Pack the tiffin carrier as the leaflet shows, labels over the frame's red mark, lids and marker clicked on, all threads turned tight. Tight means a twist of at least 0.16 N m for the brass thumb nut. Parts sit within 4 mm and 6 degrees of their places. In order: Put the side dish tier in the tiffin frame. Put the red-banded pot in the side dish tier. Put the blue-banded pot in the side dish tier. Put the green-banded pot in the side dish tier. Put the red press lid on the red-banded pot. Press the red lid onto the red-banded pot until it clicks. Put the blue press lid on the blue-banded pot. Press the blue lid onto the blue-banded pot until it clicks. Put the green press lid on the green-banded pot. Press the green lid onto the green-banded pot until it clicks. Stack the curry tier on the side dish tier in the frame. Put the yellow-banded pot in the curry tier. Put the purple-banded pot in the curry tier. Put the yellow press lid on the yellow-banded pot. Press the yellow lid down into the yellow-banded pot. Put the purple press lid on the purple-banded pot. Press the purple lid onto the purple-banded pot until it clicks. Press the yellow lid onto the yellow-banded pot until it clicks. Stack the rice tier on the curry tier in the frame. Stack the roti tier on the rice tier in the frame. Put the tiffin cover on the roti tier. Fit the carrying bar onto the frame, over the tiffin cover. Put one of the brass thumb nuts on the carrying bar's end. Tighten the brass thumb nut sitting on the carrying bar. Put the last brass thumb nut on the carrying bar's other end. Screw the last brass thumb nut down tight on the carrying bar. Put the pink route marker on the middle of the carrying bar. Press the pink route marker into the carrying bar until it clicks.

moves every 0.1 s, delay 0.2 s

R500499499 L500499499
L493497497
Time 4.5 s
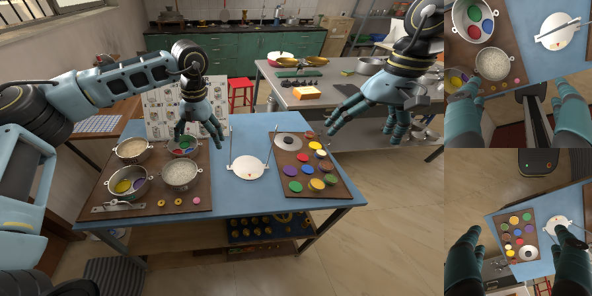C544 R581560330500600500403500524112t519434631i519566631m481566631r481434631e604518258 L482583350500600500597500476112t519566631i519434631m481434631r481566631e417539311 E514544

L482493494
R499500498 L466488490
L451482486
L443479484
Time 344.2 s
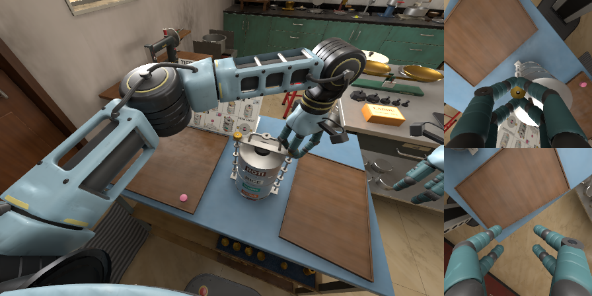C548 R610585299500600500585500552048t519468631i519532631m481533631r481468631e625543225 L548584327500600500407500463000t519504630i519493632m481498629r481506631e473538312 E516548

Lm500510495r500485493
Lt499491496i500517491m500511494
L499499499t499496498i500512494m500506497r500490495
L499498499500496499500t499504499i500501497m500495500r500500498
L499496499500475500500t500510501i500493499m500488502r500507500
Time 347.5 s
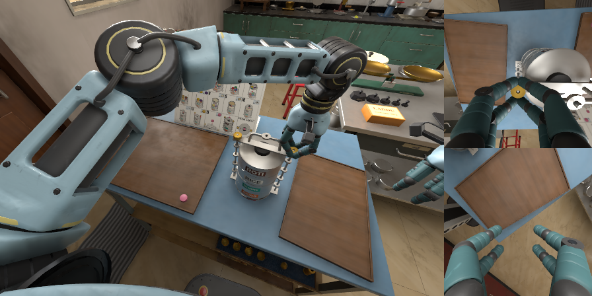C548 R610586300500600500585500552048t519468631i519532631m481533631r481468631e625543226 L548584327500600500405500530000t519506631i519494632m481493632r481505631e473525308 E516548

L498500500500546500500
L498500500500564500500
L498500499500571500500m500518490
L499500499500573499500
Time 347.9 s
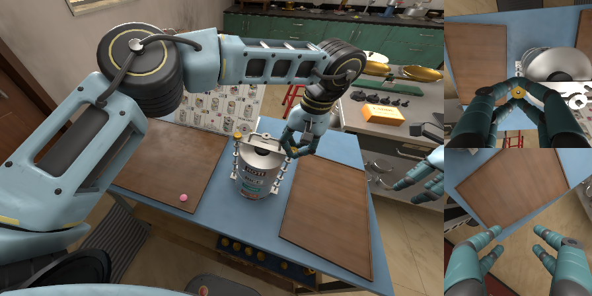C548 R610586300500600500585500552048t519468631i519532631m481533631r481468631e625543226 L548584327500600500414500551000t519503630i519497630m481495631r481503630e474525308 E516548

L499500499500573500500
L499500499500572500500
L499500499501572500500
L498500499500572499500i500520489
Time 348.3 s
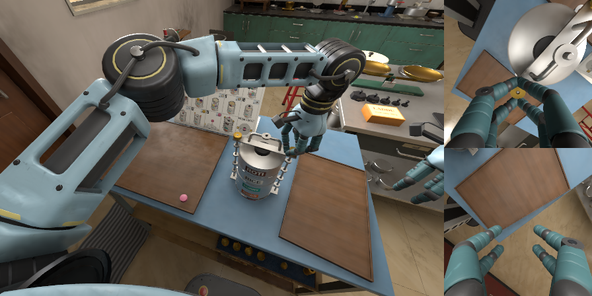C548 R610586300500600500585500552048t519468631i519532631m481533631r481468631e625543226 L548584327500600500484500599000t519503630i519496631m481496631r481503630e473528309 E516548

L499500499500573499500
L499500500500572500500
L499500499501572500500
L498501499501572500500e501504501
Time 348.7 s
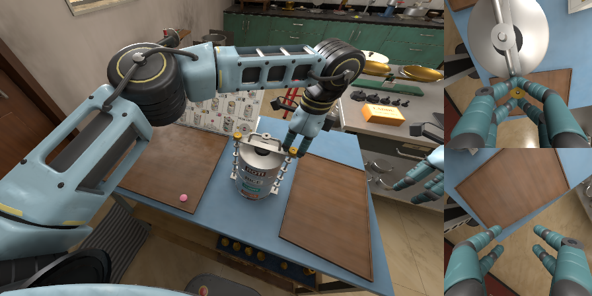C548 R610586300500600500585500552048t519468631i519532631m481533631r481468631e625543225 L548584327500600499566500575000t519503630i519495632m481495631r481504631e473531311 E516548

L498501499500573499500
L498500500500573500500
L498500500500572500500
L498500500500572500500
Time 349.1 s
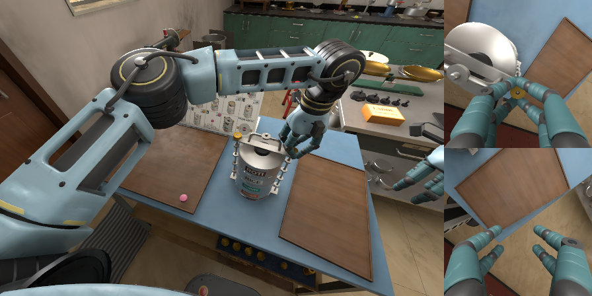C548 R610586300500600500585500552048t519468631i519532631m481533631r481468631e625543226 L548585327500600500600500497000t519503630i519493632m481494631r481504631e473533311 E516548

L498500500500572499500
L499500500500573499500
L499500500500573499500
L499500499500572500500
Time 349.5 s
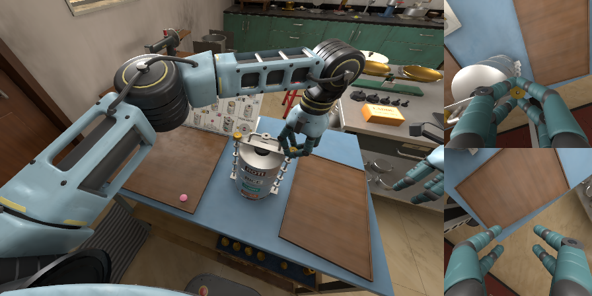C548 R610586300500600500585500552048t519468631i519532631m481533631r481468631e625543226 L548585327500600500562500421000t519503630i519493632m481494631r481504631e473535312 E516548

L499500500500572500500
L499500500500572500500
L499500499500573500500
L499500499500573500500
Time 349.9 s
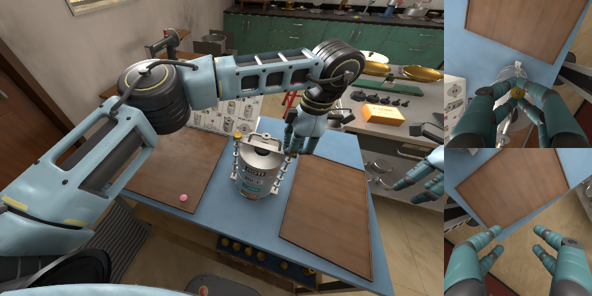C548 R610586300500600500585500552048t519468631i519532631m481533631r481468631e625543226 L548585327500600500479500402000t519503630i519493632m481494631r481505631e473537312 E516548

L499500499500569500500
L499500499500548500500
hold
hold
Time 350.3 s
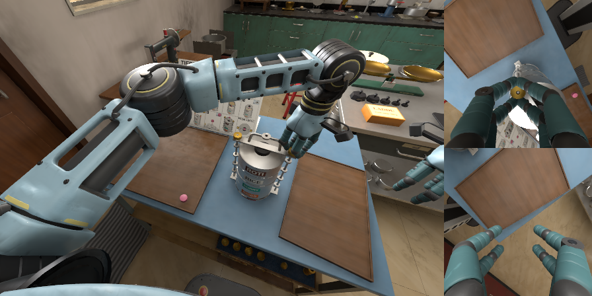C548 R610586300500600500585500552048t519468631i519532631m481533631r481468631e625543226 L548585327500600500412500452000t519503630i519493632m481494631r481505631e473538312 E516548

Lt499493497i500517491m500514493r500486493
hold
hold
Lt500497498i500511494m500509495r500491495
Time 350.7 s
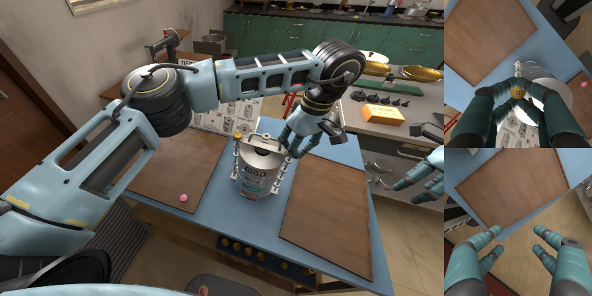C548 R610586300500600500585500552048t519468631i519532631m481533631r481468631e625543225 L548585327500600500407500463000t519504630i519493632m481494631r481505631e473538312 E516548

L499499499500497499500t500505500i500500497m500499498r500502498
L499496499500476499500t500510501i500493499m500492500r500509500
L498494499500453500500t500509501i500492499m500492500r500509500
L498493499500436500500t500507501r500508501
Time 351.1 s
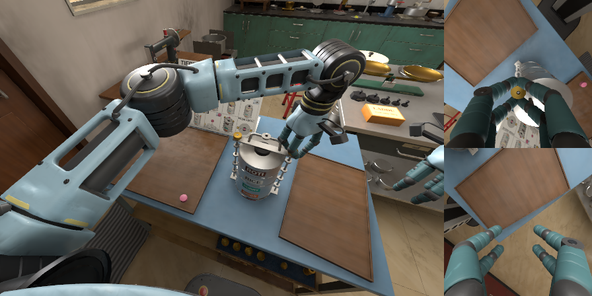C548 R610586300500600500585500552048t519468631i519532631m481533631r481468631e625543225 L548585327500600500408500460000t519506630i519492631m481493631r481506630e473538312 E516548

L498494499500430500500t500503500i500497500
L498497499500428500500r500501500e502494498
L498499500500427500500
L498499500500427500500
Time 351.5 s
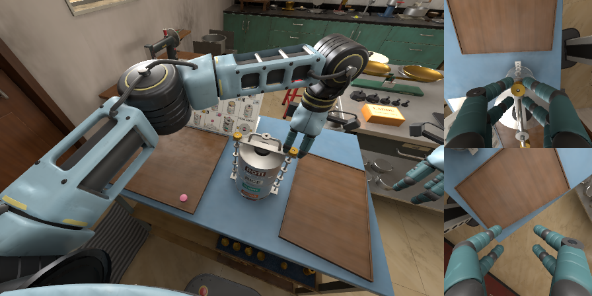C548 R610586300500600500585500552048t519468631i519532631m481533631r481468631e625543225 L548583327500600500460500408013t519515631i519486631m481486631r481515631e473537312 E516548

L499499499500428500500
L499499499500428500500
L499499499500428500500
L498499499501428500500
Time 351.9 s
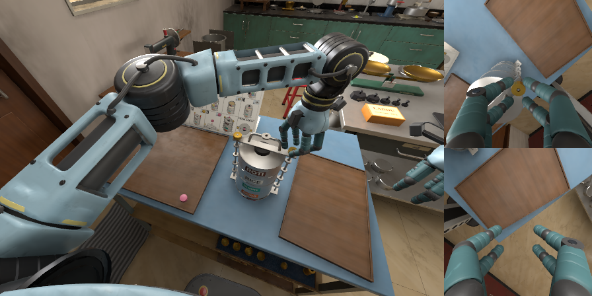C548 R610585300500600500585500552048t519468631i519532631m481533631r481468631e625543225 L548583327500600499545500411013t519515631i519486631m481485631r481515631e473535311 E516548

L498499499501428500500e500491497
L498500499500428500500
L499499499500428500500
L499499499500428500500
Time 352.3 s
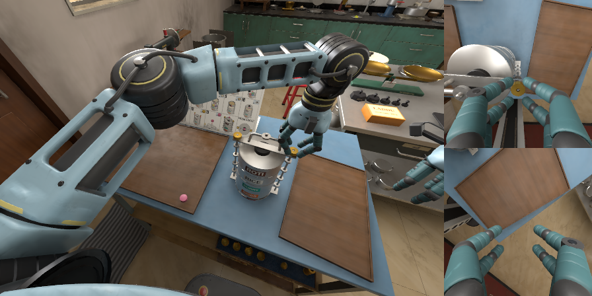C548 R610586299500600500585500552048t519468631i519532631m481533631r481468631e625543225 L548583327500600500598500478013t519515631i519486631m481485631r481515631e473533311 E516548

L498500499500428500500
L498499499500428500500
L498499499500428500500
L499499499500428500500
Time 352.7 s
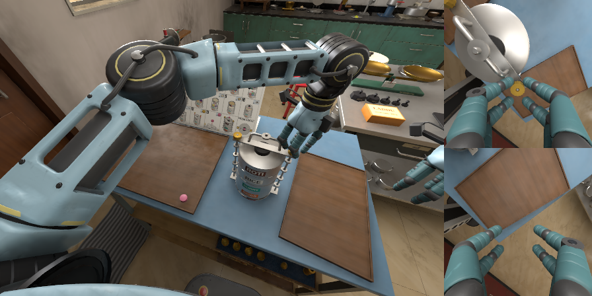C548 R610586300500600500585500552048t519468631i519532631m481533631r481468631e625543225 L548583327500600500579500561013t519515631i519486631m481485631r481515631e473530310 E516548

L499499499500427500500t500496500i500504500m500505500r500495500
L499500499500427500500
L498500499500428500500t500496500i500505500m500505500r500495500
L498502499500428500500t500496500i500505500m500505500r500495500
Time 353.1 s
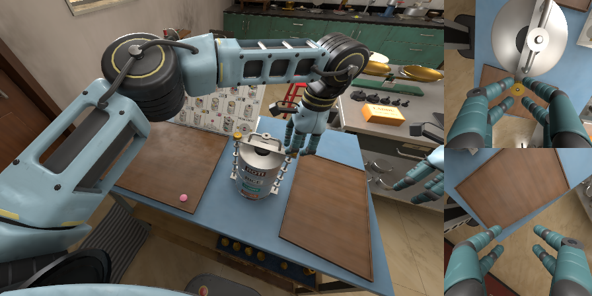C548 R610586300500600500585500552048t519468631i519532631m481533631r481468631e625543225 L548582327500600500503500600010t519513631i519487631m481487631r481513631e473528309 E516548

L499504499500428500500t500496500i500505500m500505500r500495500
L499506499500428500500t500496500i500505500m500505500r500495500
L499505499500432500500t500496500i500504500
L498503499500452499500t500497499i500504498m500505498r500495498
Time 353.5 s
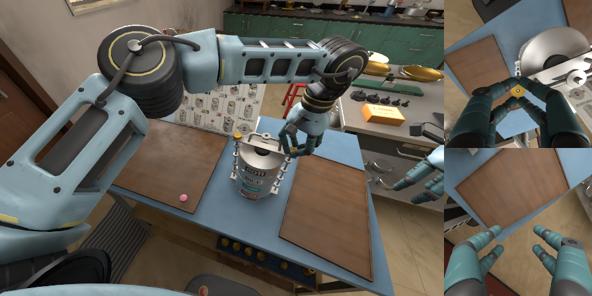C548 R610585300500600500585500552048t519468631i519532631m481533631r481468631e625543225 L548584327500600500425500566000t519508631i519493631m481493631r481507631e473526308 E516548

L498502500500479499500t500492497i500512495m500513494r500487494
L498500500500516499500t500487494i500519490m500520489r500481490
L498500499500546500500t500489494i500517491m500518490r500483491
L498500499500565500500t500491495i500515492m500516492r500485492
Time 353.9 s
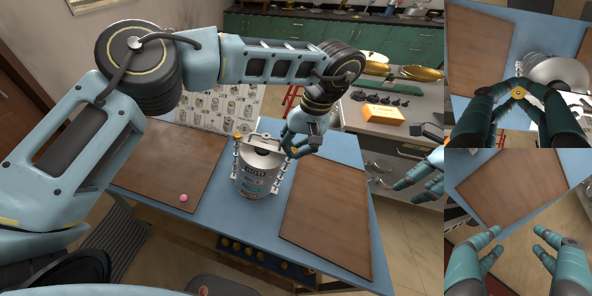C548 R610586300500600500585500552048t519468631i519532631m481533631r481468631e625543226 L548585327500600500403500522000t519506631i519495631m481494631r481505631e473524307 E516548

L499500499500571500500t500490495i500517491m500517491r500483491e502507502
L499500500500572500500i500517491m500517491r500482491
L499500499500572500500t499490495i500518490m500518490r500482490
L499500499500573500500
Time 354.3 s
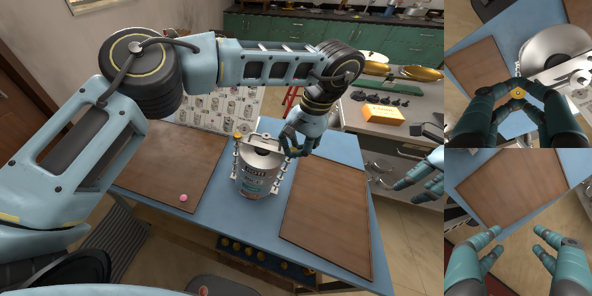C548 R610585300500600500585500552048t519468631i519532631m481533631r481468631e625543225 L548585327500600500444500583000t519504630i519496631m481496630r481504631e473526309 E516548

L498500500501573500500r500481489
L499500500501573500500
L498500499500572500500
L498500499500572500500
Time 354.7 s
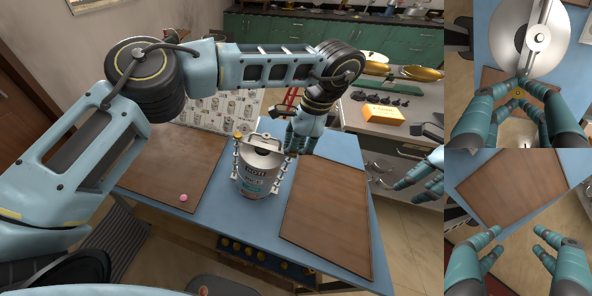C548 R610585300500600500585500552048t519468631i519532631m481533631r481468631e625543226 L548585327500600500528500596000t519505630i519495631m481497630r481505631e473529310 E516548

L499500500500572499500
L499500499500572499500
L498500499500572500500
L499500499500573500500
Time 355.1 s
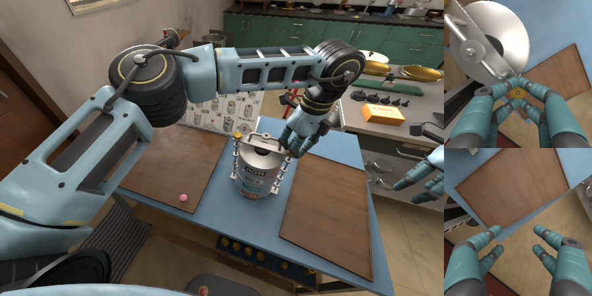C548 R610585300500600500585500552048t519468631i519532631m481533631r481468631e625543226 L548585327500600500592500539000t519505630i519495631m481497630r481505631e473532311 E516548

L499500500500573500500
L499500500500573499500
L498500499500572499500
L499500499500572499500
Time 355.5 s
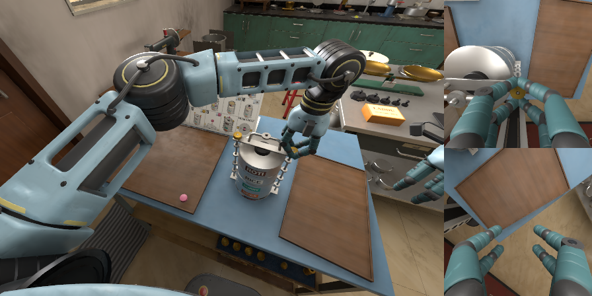C548 R610585300500600500585500552048t519468631i519532631m481533631r481468631e625543226 L548585327499600500589500454000t519505630i519495631m481497630r481505631e473534311 E516548

L499500500500572500500
L499500499500572500500
L499500499500573500500
L499500499500573499500
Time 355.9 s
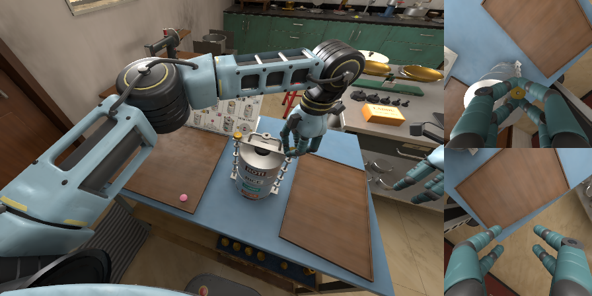C548 R610585300500600500585500552048t519468631i519532631m481533631r481468631e625543226 L548585327500600500521500402000t519505630i519495631m481497630r481505631e473536312 E516548

L499500499500573499500
L499500499500572500500
L499500499500568500500
L499500499500548500500
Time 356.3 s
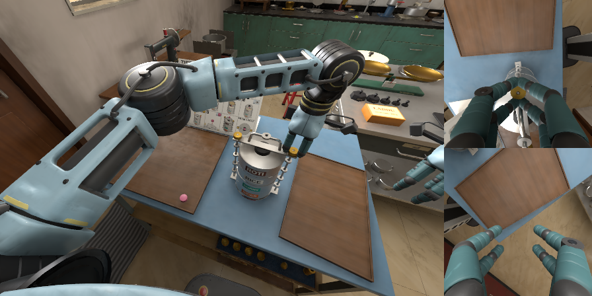C548 R610585300500600500585500552048t519468631i519532631m481533631r481468631e625543225 L548585327500600500438500422000t519505630i519495631m481497630r481505631e473538312 E516548

hold
L498500499500508500500
Lt500493497i500514493m500511494r500486493
hold
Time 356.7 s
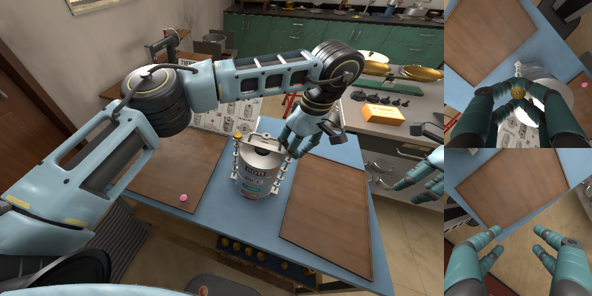C548 R610585299500600500585500552048t519468631i519532631m481533631r481468631e625543225 L548585327500600500407500463000t519505630i519495631m481498630r481506631e473539312 E516548

hold
Lt500495498i500510495m500508496r500489494
L499499499500498500500t500502500i500501498m500498500r500499498
L499496499500480500500t500508501i500493500m500490501r500507500
L499493499500457500500t500509501i500491500m500488501r500509500e502491497
L499492499501438500500m500489501r500509500e501490497
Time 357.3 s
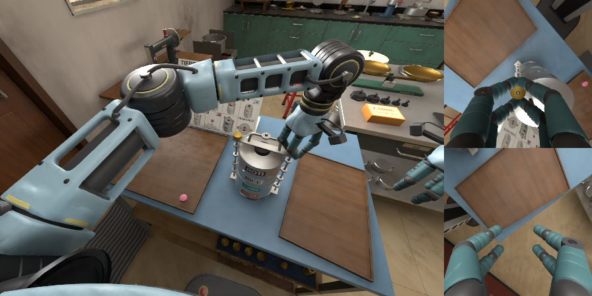C548 R610585300500600500585500552048t519468631i519532631m481533631r481468631e625543225 L548585327500600500407500464000t519506630i519494631m481497630r481506631e473539312 E516548

L499493499501430500500r500505500
L498496500500428500500m500498500r500502500
L498497500500428499500
L498499500500428500500
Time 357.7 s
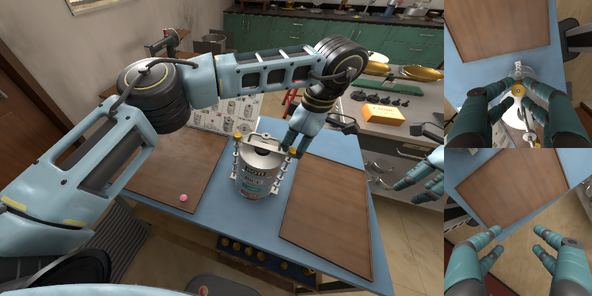C548 R610585299500600500585500552048t519468631i519532631m481533631r481468631e625543225 L548583327500600500437500422012t519515631i519486631m481486631r481514631e473536312 E516548

L498499499500428500500
L499499499500427500500
L499499499500427500500
L499500499500427500500
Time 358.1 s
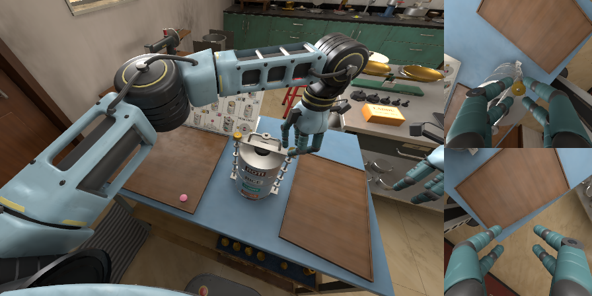C548 R610585300500600500585500552048t519468631i519532631m481533631r481468631e625543225 L548583327500600500530500405014t519515631i519485631m481485631r481515631e473534311 E516548

L498500499500428500500
L498499499500428500500
L498499499500428500500
L499499499500428500500
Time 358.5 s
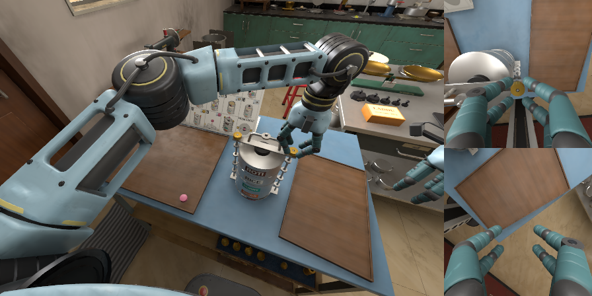C548 R610585300500600500585500552048t519468631i519532631m481533631r481468631e625543225 L548583327500600499593500463014t519515631i519485631m481485631r481515631e473533311 E516548

L499499499500428500500e502491496
L499499499500428500500
L498500499500427500500
L498500499500427500500
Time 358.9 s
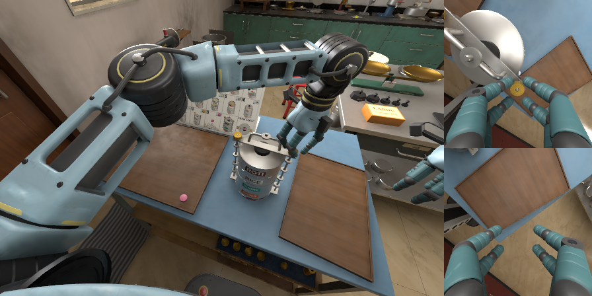C548 R610585300500600500585500552048t519468631i519532631m481533631r481468631e625543225 L548582327500600500588500548014t519515631i519485631m481485631r481515631e473531310 E516548

L498499499500427500500t500496500i500504500m500503500r500497500
L499499499500428500500t500494500i500505500m500505500r500496500
L499499499499428500500t500494500i500505500r500496500
L499501499499428500500t500494499i500505500m500505500r500496500
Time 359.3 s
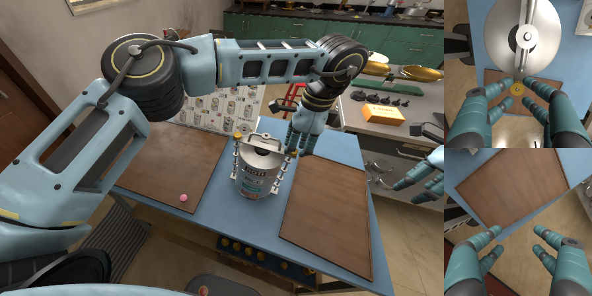C548 R610586300500600500585500552048t519468631i519532631m481533631r481468631e625543225 L548583327501600500518500598012t519514631i519486631m481485631r481514631e473528309 E516548

L498504499499428500500t500494499i500505500m500505500r500496500
L498506499500428500500i500505500m500505500r500496500
L498506499500429500500i500504500m500505500r500496500
L499504499500447500500t500499500i500502499m500501500r500499500
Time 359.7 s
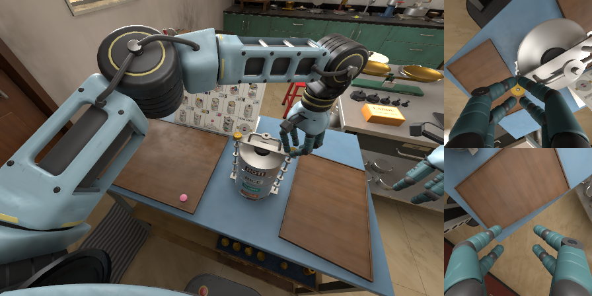C548 R610586300500600500585500552048t519468631i519532631m481533631r481468631e625543225 L548583327500600500436501577000t519506631i519492631m481491631r481509631e473526308 E516548

Lt499494497i500510495m500509496r500492496
L499500500500509500500t499488495i500517491m500516492r500484492
L498500500500541500500t500487493i500519490m500517490r500483491
L498499500500562500500m500517490r500483491
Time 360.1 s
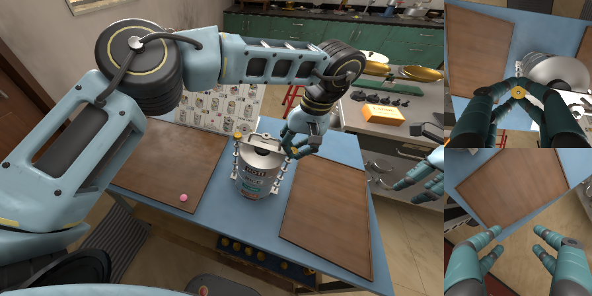C548 R610585300500600500585500552048t519468631i519532631m481533631r481468631e625543226 L548585327500600500403500523000t519506631i519493632m481493631r481508631e474524307 E516548

L498499500500569500500t500488493i500520489m500517490r500482490
L499500500500571500500i500518490
L499500500500571500500t499490495
L499500499500572500500
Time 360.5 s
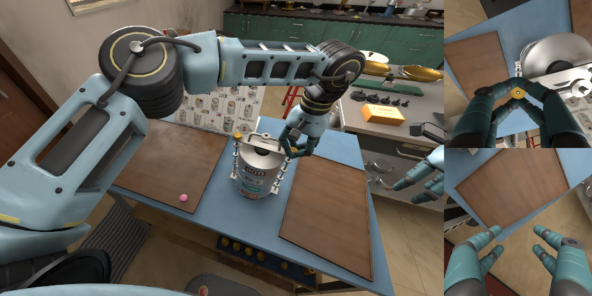C548 R610585300500600500585500552048t519468631i519532631m481533631r481468631e625543226 L548585327500600500431500572000t519503629i519495631m481496630r481506630e473526309 E516548

L499500499500572499500
L499500499500572499500
L499500499501571499500
L499500499501571500500
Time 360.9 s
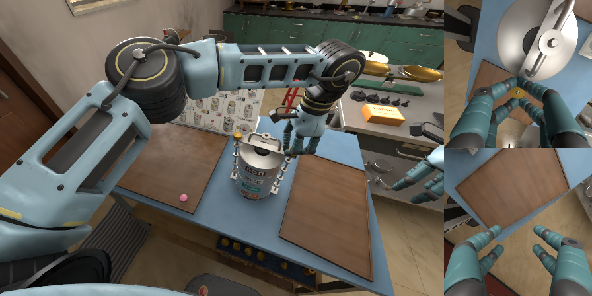C548 R610585300500600500585500552048t519468631i519532631m481533631r481468631e625543226 L548585327500600499511501599000t519503630i519493631m481496630r481506630e473530310 E516548

L499499499501571500500e501503500
L498500500500571500500
L498500500500571500500
L498500500500572500500
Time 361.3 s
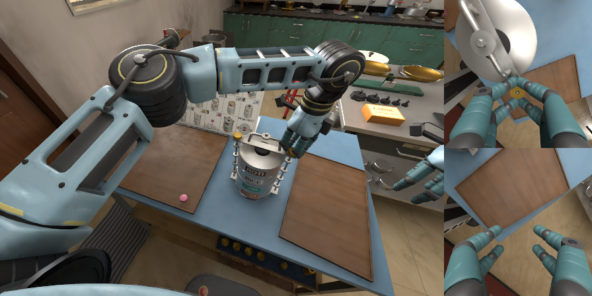C548 R610585300500600500585500552048t519468631i519532631m481533631r481468631e625543225 L548585327500600500583500556000t519503630i519493631m481496630r481506630e473532311 E516548

L499499500500572500500
L499499500500572499500
L499500500500571499500
L498500500500571499500
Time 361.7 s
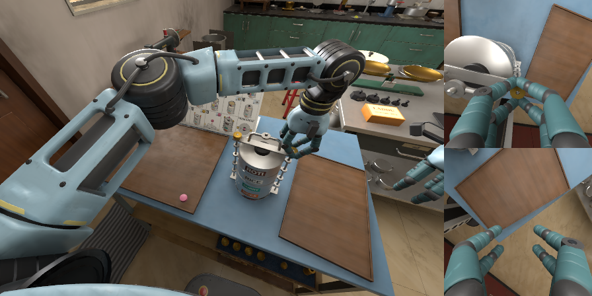C548 R610585300500600500585500552048t519468631i519532631m481533631r481468631e625543226 L548585327500600500596500473000t519503630i519493631m481496630r481506630e473533311 E516548

L499500500500571500500
L499499500500571500500
L499500499500570500500
L499499499500552500500r500483491
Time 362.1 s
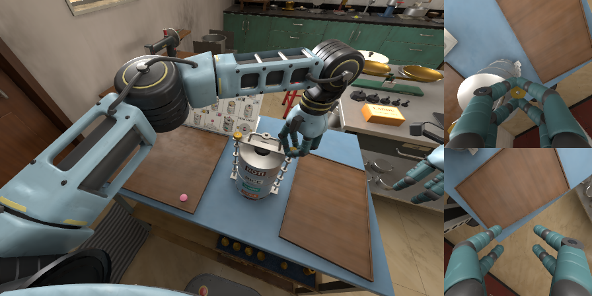C548 R610585300500600500585500552048t519468631i519532631m481533631r481468631e625543226 L548585327500600500542500409000t519502629i519495631m481497629r481505630e473535312 E516548

L499499499500529500500m500514492
Lt500492496i500517491m500512493r500484492
Lt500494497i500515492m500509495r500486493
Lt500493497i500517491m500511494r500484492
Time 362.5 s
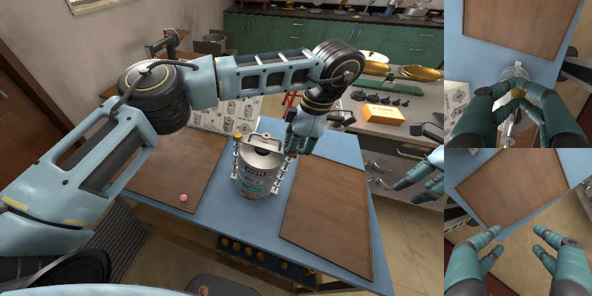C548 R610585300500600500585500552048t519468631i519532631m481533631r481468631e625543225 L548585327500600500477500403000t519502629i519494631m481498629r481507630e473537312 E516548

Lt499491495i500520489m500514492r500482490
Li500521489m500515492r500481490
L499500498t500493497i500517492m500511495r500486493
Lt500494497i500516492m500510495
L500500498t500493497i500517492m500511495
Lt499492496i500519490m500513493r500484492
Lt499490495i500521489m500515492r500482490
Li500522488m500516491r500481490
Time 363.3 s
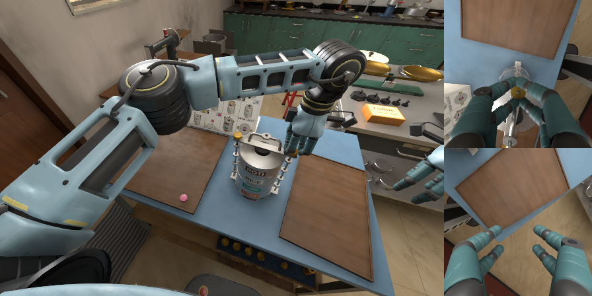C548 R610585299500600500585500552048t519468631i519532631m481533631r481468631e625543225 L548585327500600500475499403000t519503630i519492632m481497630r481507631e473537312 E516548

Lt500490495
Lt500491495i500520489m500514492r500482490
L499499499t500498498i500512493m500506496r500490494
L499497499t500507501i500499498m500495501r500502499
L499493499t500512502i500493500m500489502r500507501
L499491499500492499500i500493500r500507501
L499493499500470499500m500491501
L498496500500449500500m500496500
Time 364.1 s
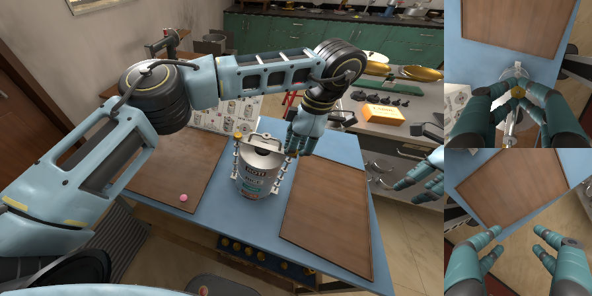C548 R610585299500600500585500552048t519468631i519532631m481533631r481468631e625543225 L548584327500600500475499403002t519509630i519491631m481493630r481510630e473536312 E516548

L498499500500437500500m500499500r500501500
L498499499500433500500
L498500499500432500500
L498499499500432500500e501493498
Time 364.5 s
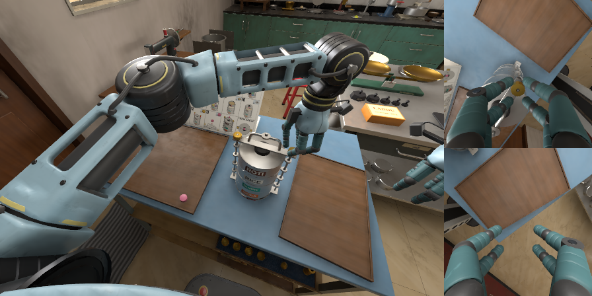C548 R610585300500600500585500552048t519468631i519532631m481533631r481468631e625543225 L548582327500600499524499403013t519515631i519485631m481485631r481515631e473535311 E516548

L498499499500432500500
L498499499500432500500
L499499499500431500500
L499499499500431500500
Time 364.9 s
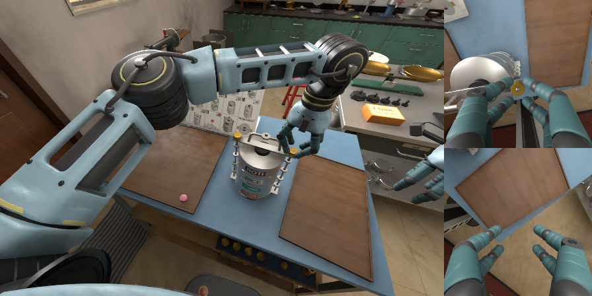C548 R610585300500600500585500552048t519468631i519532631m481533631r481468631e625543225 L548583327500600500588499452013t519515631i519485631m481485631r481515631e473533311 E516548

L499500499500432501500
L498500499500432500500t500509500i500491500m500491500r500509500
L498500499500432500500t500510500i500490500m500490500r500510500
L498499499500431500500i500491500m500491500
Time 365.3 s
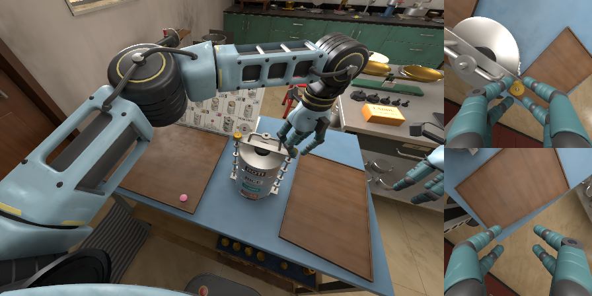C548 R610586300500600500585500552048t519468631i519532631m481533631r481468631e625543225 L548583327500600500594500533013t519515631i519485631m481485631r481515631e473531310 E516548

L498499499500432500500
L501499499500440500500e506492494
L505498499500462500500
L509498498
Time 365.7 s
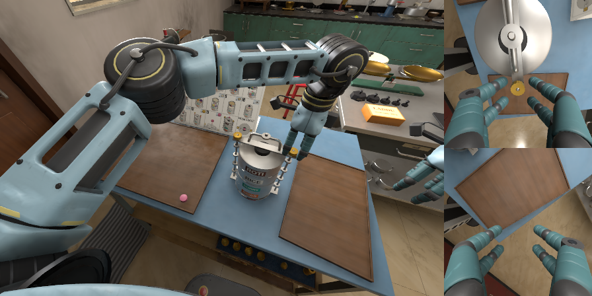C548 R610586300500600500585500552048t519468631i519532631m481533631r481468631e625543225 L548583327500600500539500592033t519525631i519476631m481476631r481524631e473529310 E516548

L511500498500495500500
L510503498
L506506499
L502507499
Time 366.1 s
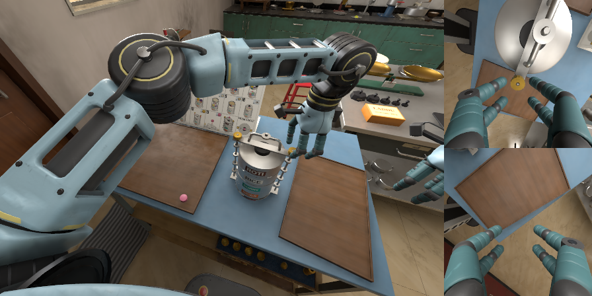C548 R610585300500600500585500552048t519468631i519532631m481533631r481468631e625543225 L550582327500600500507500600034t519525631i519475631m481475631r481525631e476528307 E516548

L499506500
L498504499
hold
hold
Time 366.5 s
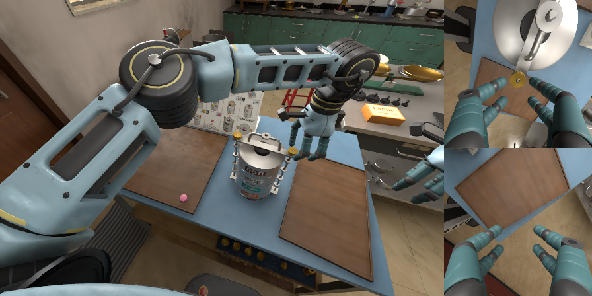C548 R610585300500600500585500552048t519468631i519532631m481533631r481468631e625543225 L553585326500600500506500600034t519525631i519475631m481475631r481525631e478529307 E516548

hold
L497500498500506500500
L496501497500511500500t500494500i500505500m500505500r500494500
L496500498500510500500
L498500498t500494500i500505500m500505500r500494500
